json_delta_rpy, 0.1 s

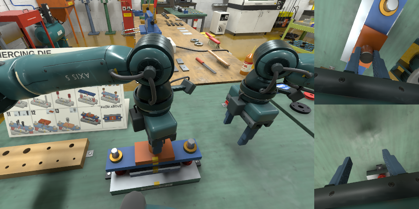R 345 -269 109, 0 0 -100, -100 0 0, 66. L 316 -34 135, 1 0 -100, -98 -21 -1, 25. Base. Head -8 40. Camera 114 -12 428, 76 -11 -64, -14 -99 0

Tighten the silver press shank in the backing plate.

{"left": {"grip": 0.00}}
